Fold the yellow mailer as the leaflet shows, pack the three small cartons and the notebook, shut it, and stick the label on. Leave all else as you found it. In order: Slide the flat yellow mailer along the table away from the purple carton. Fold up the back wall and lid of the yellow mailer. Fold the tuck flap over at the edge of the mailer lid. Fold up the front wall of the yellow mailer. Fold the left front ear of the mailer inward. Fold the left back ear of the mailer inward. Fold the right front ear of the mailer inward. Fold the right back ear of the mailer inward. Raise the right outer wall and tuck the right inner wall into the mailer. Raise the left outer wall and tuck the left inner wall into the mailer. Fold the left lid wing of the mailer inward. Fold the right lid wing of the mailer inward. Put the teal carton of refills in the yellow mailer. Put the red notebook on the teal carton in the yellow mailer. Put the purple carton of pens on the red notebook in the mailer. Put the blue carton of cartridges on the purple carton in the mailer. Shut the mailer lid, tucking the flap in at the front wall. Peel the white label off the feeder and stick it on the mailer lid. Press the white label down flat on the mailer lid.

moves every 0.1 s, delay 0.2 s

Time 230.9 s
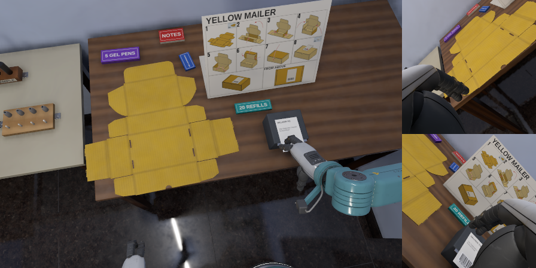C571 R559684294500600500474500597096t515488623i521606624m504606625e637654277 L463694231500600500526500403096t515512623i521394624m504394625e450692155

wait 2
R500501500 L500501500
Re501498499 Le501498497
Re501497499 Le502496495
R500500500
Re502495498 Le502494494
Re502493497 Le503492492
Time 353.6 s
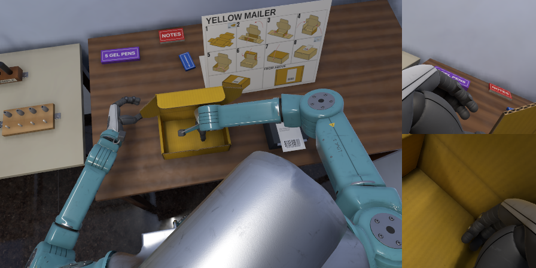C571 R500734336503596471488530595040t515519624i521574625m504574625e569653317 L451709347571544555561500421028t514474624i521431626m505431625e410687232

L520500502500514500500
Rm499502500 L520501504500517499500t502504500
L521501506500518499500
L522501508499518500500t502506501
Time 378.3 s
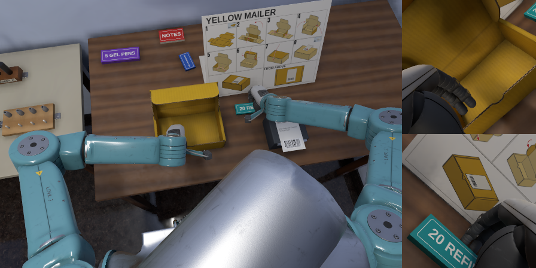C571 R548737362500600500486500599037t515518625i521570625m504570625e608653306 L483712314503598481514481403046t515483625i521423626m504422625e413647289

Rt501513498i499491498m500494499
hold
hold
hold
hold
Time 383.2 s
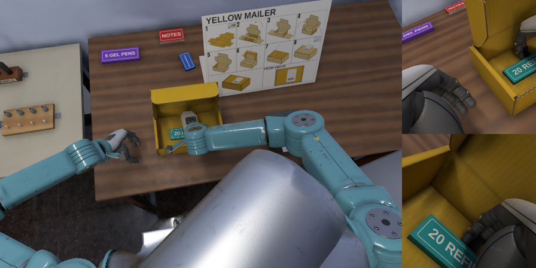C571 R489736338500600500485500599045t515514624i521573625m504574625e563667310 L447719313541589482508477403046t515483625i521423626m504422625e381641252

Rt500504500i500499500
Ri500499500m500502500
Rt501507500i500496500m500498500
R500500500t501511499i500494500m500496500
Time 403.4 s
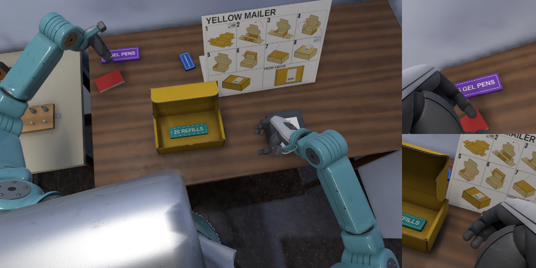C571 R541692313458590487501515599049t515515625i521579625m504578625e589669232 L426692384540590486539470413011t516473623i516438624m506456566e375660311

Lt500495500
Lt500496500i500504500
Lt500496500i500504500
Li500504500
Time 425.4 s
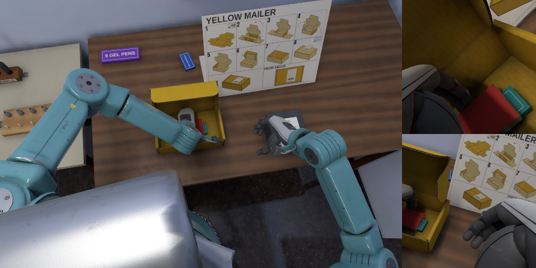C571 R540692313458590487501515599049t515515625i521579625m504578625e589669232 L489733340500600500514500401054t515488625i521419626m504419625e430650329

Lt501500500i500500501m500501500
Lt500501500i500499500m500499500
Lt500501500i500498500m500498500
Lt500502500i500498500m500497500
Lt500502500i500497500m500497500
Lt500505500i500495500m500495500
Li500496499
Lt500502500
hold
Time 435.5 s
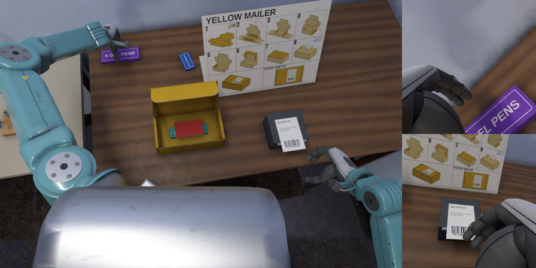C571 R574692294456590499528515595049t515515625i521579625m504578625e600669202 L421724416500600500512500401078t516500625i521407626m504407625e398635335

L499524505i500503500m500505500
L499514502t500498500i500502500
hold
hold
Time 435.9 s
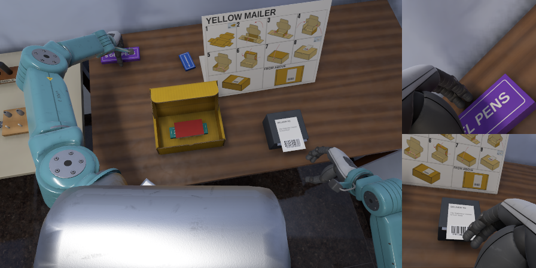C571 R574692294456590499528515595049t515515625i521579625m504578625e600669203 L421736418500600500512500401074t516499625i521409626m504409625e407643339

Lt500499500i500502500m500502500
Lt500501500i500501500m500501500
Lt499500500
Lt500501500i500501500m500502500
Lt500498500i500504500m500505500
hold
Li500504500m500505500
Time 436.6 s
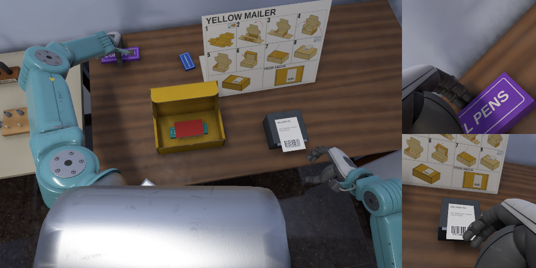C571 R574692294456590499528515595049t515515625i521579625m504578625e600669203 L421737419500600500512500401071t515497625i521411626m504411625e408644339

Lt500498500i500504500m500505500
Li500504500m500505500
Li500504500m500505500
Lt500498500i500504500m500505500
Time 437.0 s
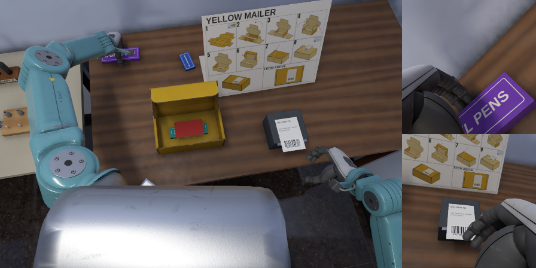C571 R574692294456590499528515595049t515515625i521579625m504578625e600669203 L421736419500600500512500401063t515495625i521416626m504417626e408644339

Li500505500m500505500
Li500505500m500506500
Lt500498500i500506500m500506500
Lt500502500i500506500m500500499
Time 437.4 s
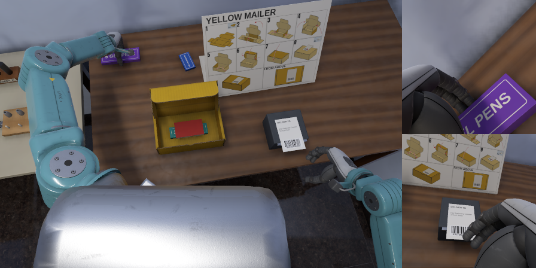C571 R574692294456590499528515595049t515515625i521579625m504578625e600669203 L421736419500600500512500401056t515493625i521421626m504423626e408644339

Li500506499
Lt500496499i500502499m500503499
Lt500489500i500504499m500505500
Lt501484499i500506499m500506499
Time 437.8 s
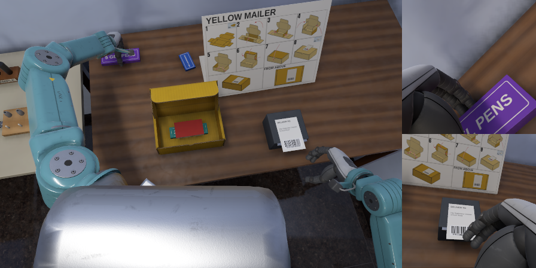C571 R574692294456590499528515595049t515515625i521579625m504578625e600669203 L421736419500600500512500401055t515496625i521427626m504425625e408644339

Li500507499
Lt500486499i500509498m500507498
Li500510498
hold
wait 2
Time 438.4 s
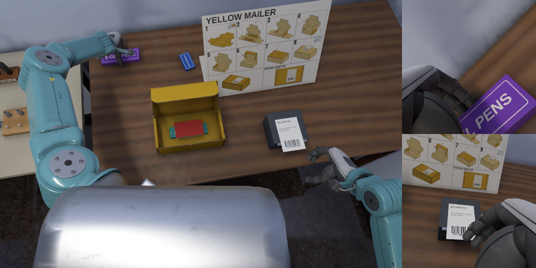C571 R574692294456590499528515595049t515515625i521579625m504578625e600669203 L421737419500600500512500401051t515493624i521428625m504428625e408644339

L500488500
L501475498
L503464491
L507459485498501499500
L515456483494502498500
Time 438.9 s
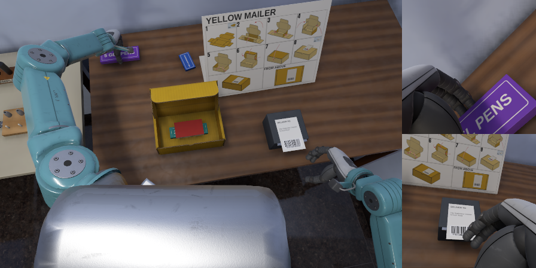C571 R574692294456590499528515595049t515515625i521579625m504578625e600669203 L421730418500600500512500401051t515494624i521428625m504428625e402638337

L524456483490504496500
L530457482488505496500
L532458481487505496500
L532460479487504496500
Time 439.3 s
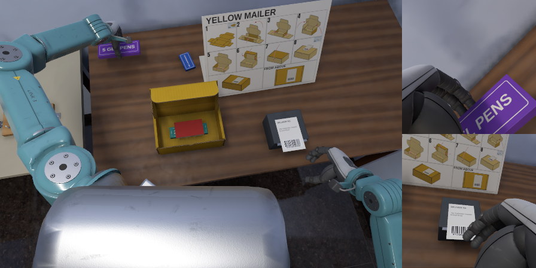C571 R574692294456590499528515595049t515515625i521579625m504578625e600669203 L426714412502600493509493401050t515494624i521428625m504428625e395632334

L533462477488503497500e502487503
L533463476489503498500
L534463474489502498500
L534466471489501498500
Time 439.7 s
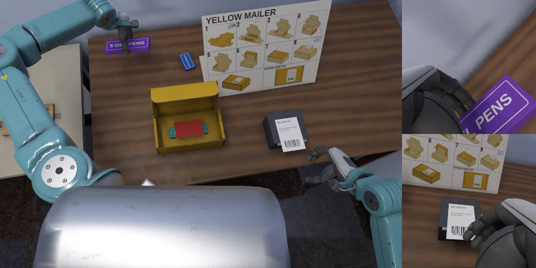C571 R574692294456590499528515595049t515515625i521579625m504578625e600669203 L439698402506597476503476403050t515494624i521428625m504428625e394627333

L534468469490501499500
L533469468491500500500
L533470467492500501500
L534473465492499501500
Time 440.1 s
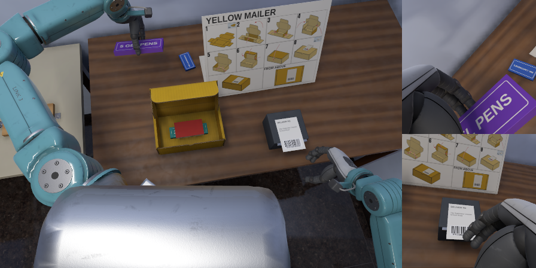C571 R574692294456590499528515595049t515515625i521579625m504578625e600669203 L453683390507593463501463407050t515494624i521428625m504428625e396624335

L534476463492499502500
L533477462494498502500
L532479460495498503500t501485500i499508499e517488510
L532482458495498503500e520487510
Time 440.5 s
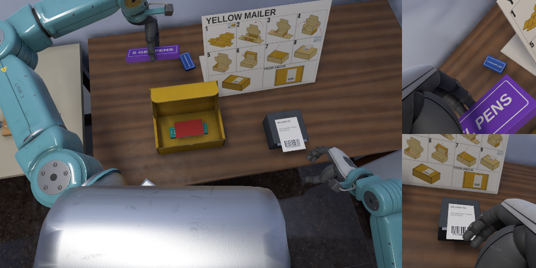C571 R574692294456590499528515595049t515515625i521579625m504578625e600669203 L467671374506588453503453412050t515494624i521428625m504428625e401621338

L532485457496497503500e523489511
L532488456497497504500e526490512
L531491455498497504500e529489510
L530496453500496505500e532487510
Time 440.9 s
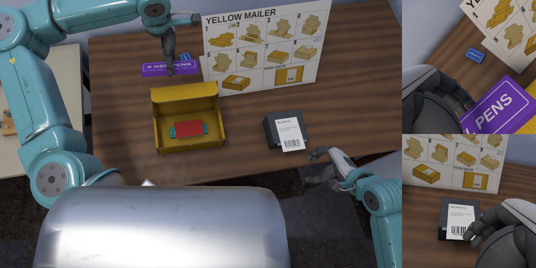C571 R574692294456590499528515595049t515515625i521579625m504578625e600669203 L479664357504586448508448415050t516493625i521428625m504428625e409616342

L529501452502495505500
L527508452504496505500
L524516453506496505500
L518528458510497505500
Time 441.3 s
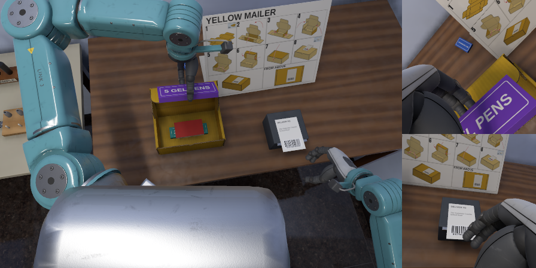C571 R574692294456590499528515595049t515515625i521579625m504578625e600669203 L492662337501586449516450415050t516493625i520428626m504428625e423611346

L513537464513498504500
L504546475516500502500
L497551486517501500500e536518500
L490553497517503498500e524523500
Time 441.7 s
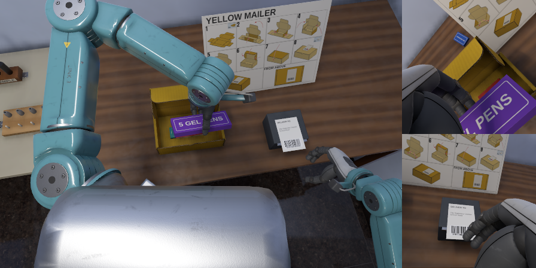C571 R574692294456590499528515595049t515515625i521579625m504578625e600669203 L499673320496592462523464410050t516493625i520428626m504428625e443611348

L486552504516504497500e515528500
L483550511515505497500e505531501
L483546518514505497500e498528501
L486539530510503497500e484520502
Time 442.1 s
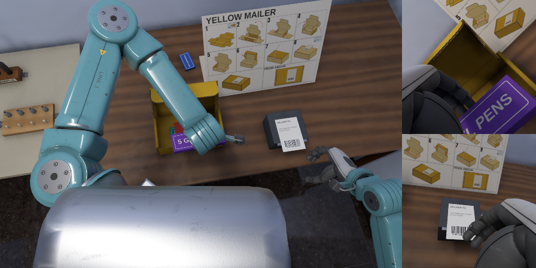C571 R574692294456590499528515595049t515515625i521579625m504578625e600669202 L496695318497599485519486403050t516493625i520428626m504428625e454621348

L490533539505502498500e466519503
L492530540e460522501
L494530533e467527497
L497532521501500500500e481527496
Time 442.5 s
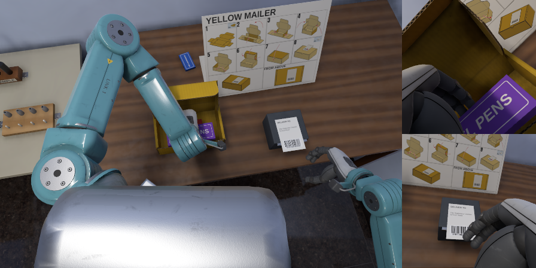C571 R574692294456590499528515595049t515515625i521579625m504578625e600669203 L491712330500600499514499401050t516493625i520428626m504428625e448631349

L499533510e491529494
L500527503e494526494
L500518501e496518495
L500509500t499485499m501507498
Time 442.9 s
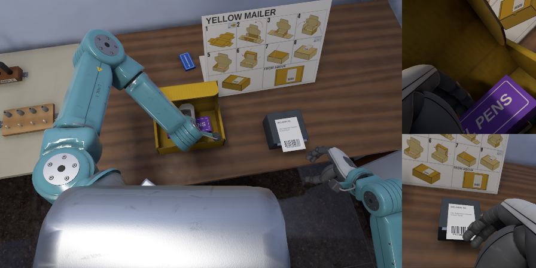C571 R574692294456590499528515595049t515515625i521579625m504578625e600669202 L489725339500600500513500401050t516493625i520428626m504428625e439642348

hold
hold
hold
Lt500493500i500504499m500503499
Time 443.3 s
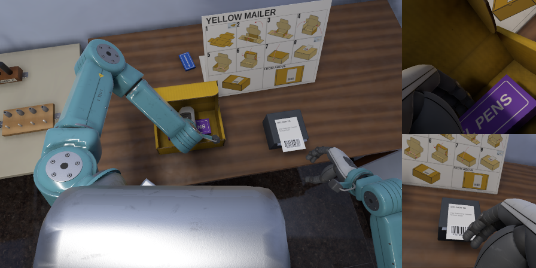C571 R574692294456590499528515595049t515515625i521579625m504578625e600669203 L489730340500600501513501401050t515493625i520428626m504428625e438647346

Lt501500500i500499500m499500500
Lt500501500m500499500
Lt500501500i500498500m500498500
Lt500501500i500498500m500498500
Lt500502500i500497500m500497500
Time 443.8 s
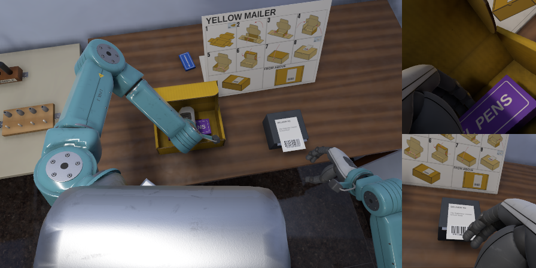C571 R574692294456590499528515595049t515515625i521579625m504578625e600669203 L489730340500600500513500401054t515496624i521426626m504427625e438647346

Lt500505500i500490500m500490500
Lt500503500i500488500m500489500
Lt499500500i500491500m500491500
Lt500497500
Lt500496500
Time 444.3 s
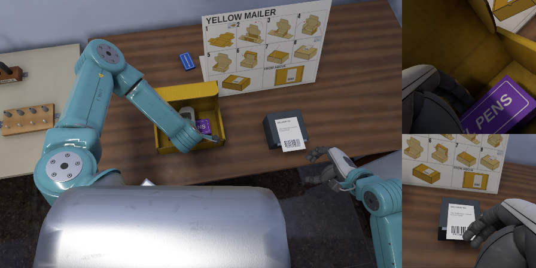C571 R574692294456590499528515595049t515515625i521579625m504578625e600669203 L489730340500600500513500401069t515499625i521415626m504416625e438647346

Lt500495500
hold
hold
L500492500
L500478500
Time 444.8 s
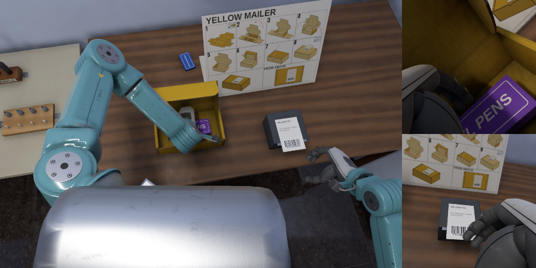C571 R574692294456590499528515595049t515515625i521579625m504578625e600669203 L489730340500600500513500401066t515495624i521413626m504413625e438647346

L501468497
L502465491e500483504
L503469482
L505477470
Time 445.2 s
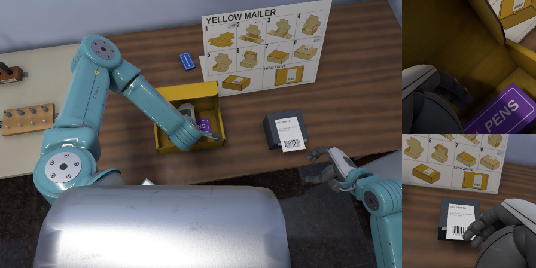C571 R574692294456590499528515595049t515515625i521579625m504578625e600669203 L489723339500600500513500401066t515494624i521413626m504413625e436643347

L505484464
L505488466
L504491476
L502496488
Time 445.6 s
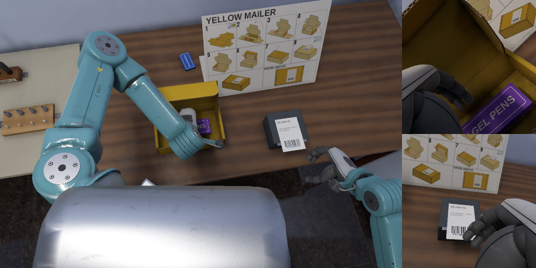C571 R574692294456590499528515595049t515515625i521579625m504578625e600669202 L490712328500600501513501401065t515494624i521413626m504413625e442642348

hold
hold
hold
L506488499498503502500t500498500m500501500e505488503
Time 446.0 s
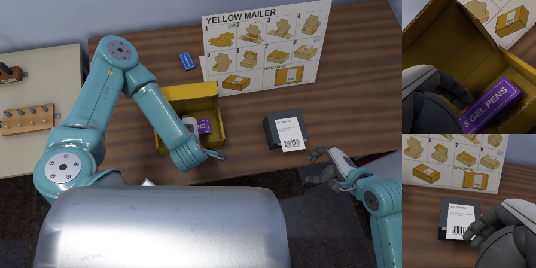C571 R574692294456590499528515595049t515515625i521579625m504578625e600669203 L491710322500600501513501401065t515494624i521413626m504413625e447644347

L512473498496506504500t500494500i500503500m500502500e513472505
L518461498494509505500t500499500i501500500m500501500e519452505
L520454498493511506500t500501500e518438503
L519450500492512506500i500499500m500499500e507437500
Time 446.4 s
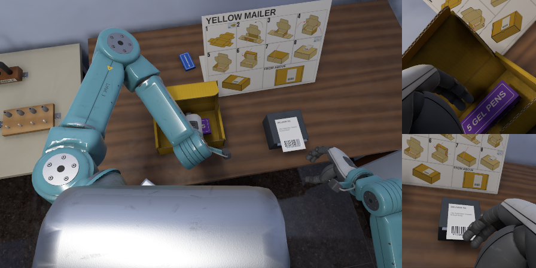C571 R574692294456590499528515595049t515515625i521579625m504578625e600669203 L494703321496600497508497400061t515490625i521414626m504414625e450639348

L516449504492513505500e494450497
L512450510492515504500
L507452516491516502500
L500457525492516499500
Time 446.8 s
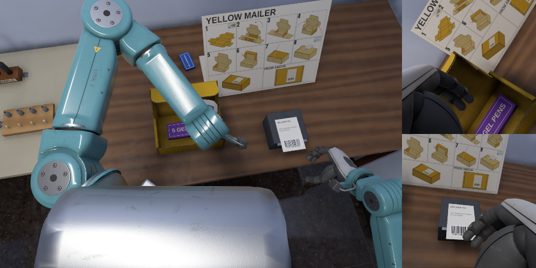C571 R574692294456590499528515595049t515515625i521579625m504578625e600669203 L502682321487598488490487401064t515492625i521413626m504414625e453615348

L493464532493516496500
L487474539494516493500
L482484544495516492500
L478494547498515492500
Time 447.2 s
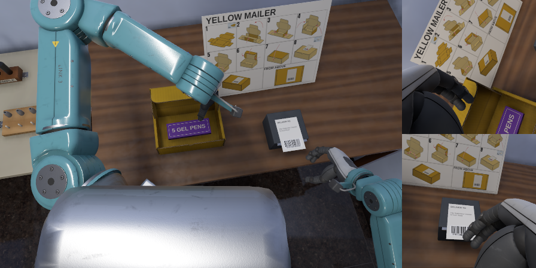C571 R574692294456590499528515595049t515515625i521579625m504578625e600669203 L501665332486597480468477408064t515492625i521413626m504414625e435608347

L476501548500514491500
L477508548501514491500
L477514547502513492500
L479518546503512493500
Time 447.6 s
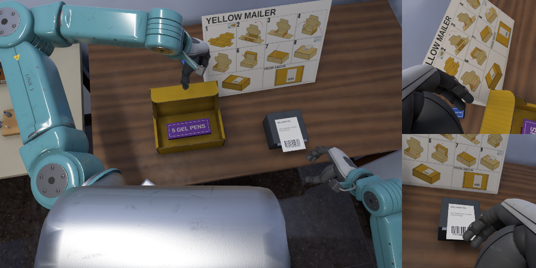C571 R574692294456590499528515595049t515515625i521579625m504578625e600669203 L493663352494598479446479418064t515492625i521413626m504414625e411615343

L481521545503512493500
L483524544504512494500
L485527543505512495500
L487529543506512496500
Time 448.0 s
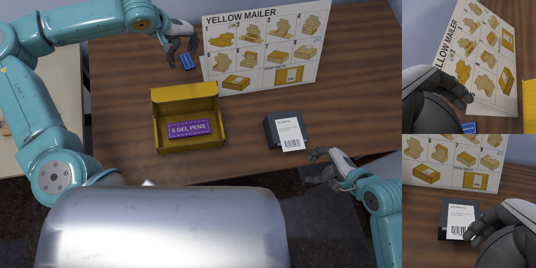C571 R574692294456590499528515595049t515515625i521579625m504578625e600669203 L485671371501598482431488429064t515492625i521413626m504414625e400622337

L490531542506512497500
L493533541506512498500
L497535539507513499500e522509513
L500536538507513501500
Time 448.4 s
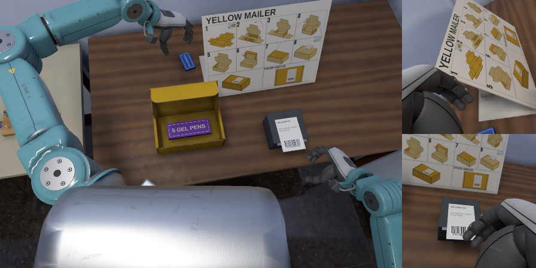C571 R574692294456590499528515595049t515515625i521579625m504578625e600669203 L480685391504599489418497443064t515492625i521413626m504414625e402627339

L503535536507513502500
L504530530506511503500
L503523522506508502500
L502513512504504501500
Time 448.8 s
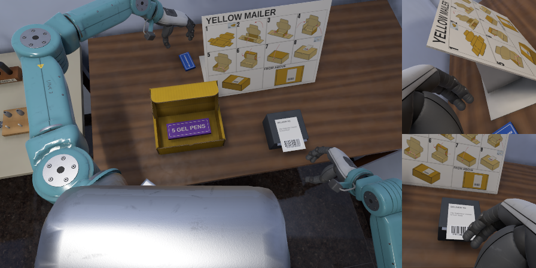C571 R574692294456590499528515595049t515515625i521579625m504578625e600669203 L481699406502600497409500458064t515492625i521413626m504414625e416633345

L500505504
hold
hold
hold
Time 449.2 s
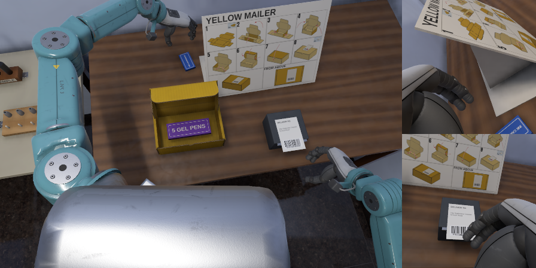C571 R574692294456590499528515595049t515515625i521579625m504578625e600669203 L482702409501600500408501461064t515492624i521413626m504414625e419636346

hold
L499499500
hold
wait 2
R500503500 L501503500e501508500
